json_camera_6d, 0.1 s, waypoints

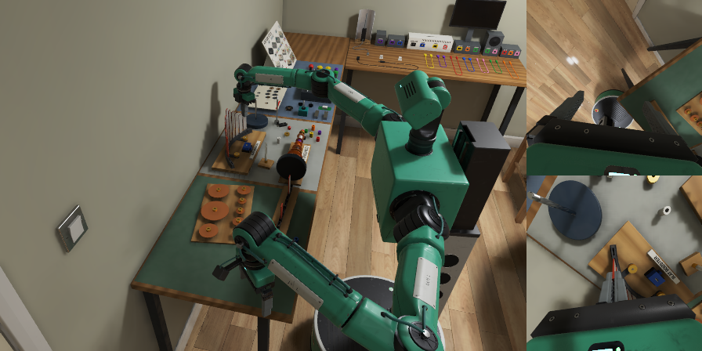R -91 -302 1957, -1 79 62, 65 48 -59, 3. L -20 284 982, -1 78 62, -46 -55 69, 110. Base. Camera 1116, 1 -78 -62
{"right": {"position": [-0.091, -0.302, 1.957], "rotation": [0.760, -0.394, 0.517, 0.650, 0.475, -0.593], "gripper": 0.003}, "left": {"position": [-0.020, 0.284, 0.982], "rotation": [-0.887, 0.281, -0.366, -0.461, -0.553, 0.694], "gripper": 0.110}, "base": [0.000, 0.000, 0.000]}

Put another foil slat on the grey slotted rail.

{"right": {"position": [-0.091, -0.297, 1.961], "rotation": [0.751, -0.403, 0.523, 0.660, 0.468, -0.587], "gripper": 0.000}, "left": {"position": [-0.020, 0.285, 0.981], "rotation": [-0.891, 0.281, -0.358, -0.455, -0.552, 0.698], "gripper": 0.110}, "base": [0.000, 0.001, 0.000]}
